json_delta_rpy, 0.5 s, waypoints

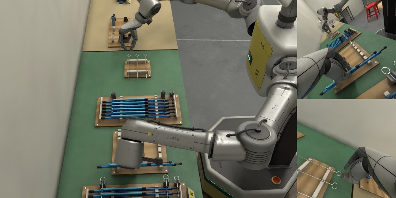R 667 -229 50, 2 21 -98, 100 -7 0, 4, tips 16 36 134, 17 65 136, 7 47 80, -11 43 72. L 633 419 38, 0 0 -100, 5 100 0, 2, tips 17 -41 134, 26 -59 136, 7 -59 135, -11 -44 71. Base. Camera 622 1062 1002, -3 -70 -71, -100 4 0

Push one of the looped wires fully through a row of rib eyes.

{"right": {"position": {"x": 1.1, "y": 13.1, "z": -19.5}, "grip": 0.03, "thumb": {"thumb_x": -0.3, "thumb_y": 0.7, "thumb_z": -0.6}, "index": {"index_x": -0.9, "index_y": 0.1, "index_z": 0.2}, "middle": {"middle_x": -0.1, "middle_y": -0.1, "middle_z": -0.4}, "ring": {"ring_x": 0.2, "ring_y": 0.3, "ring_z": -0.2}}, "left": {"position": {"x": 0.1, "y": -1.0, "z": 37.3}, "grip": 0.00, "thumb": {"thumb_x": 1.8, "thumb_y": -12.9, "thumb_z": -3.7}, "index": {"index_x": -1.8, "index_y": 5.9, "index_z": -2.0}, "middle": {"middle_x": -0.8, "middle_y": 4.8, "middle_z": -2.2}, "ring": {"ring_x": 0.0, "ring_y": 0.0, "ring_z": -5.3}}, "base": {"forward": 0.1, "left": 0.2, "turn_left": 0.0}}
